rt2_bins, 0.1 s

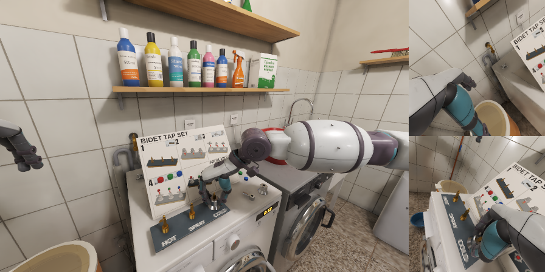R 602 -238 60, -1 0 -100, 69 73 -1, 22, tips 21 35 153, 30 77 154, 5 77 154. L 642 222 262, 0 0 -100, -100 0 0, 119, tips 22 14 152, 30 -130 154, 6 -130 154. Base. Head -25 18. Camera 259 -40 434, 86 -40 -31, -42 -91 0

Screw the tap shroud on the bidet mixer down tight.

0 129 128 128 128 128 101 240 128 128 128 128 128 128 128 128 128 128 128 128 128 128 128 0 128 128 128 128 128 128 128 128 128 128 128 128 128 128
